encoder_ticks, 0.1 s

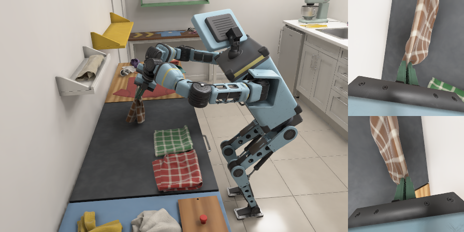R joints 131 16 -80 71 72 -82 -37, 700 -64 980, 49 10 -86, 87 0 50, 3. L joints 130 24 -77 76 -108 82 140, 700 115 982, 50 -12 -86, -87 0 -50, 4. Torso joints 303. Base. Camera 577 1551 1600, -4 -88 -46, -100 7 -4
3544,2230,1134,2856,2871,1119,1631,3,3522,2316,1170,2912,824,2979,3642,4,303,0,0,2048

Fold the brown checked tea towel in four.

3536,2255,1131,2922,2852,1121,1668,1,3514,2342,1168,2975,807,2975,3679,0,303,0,0,2048
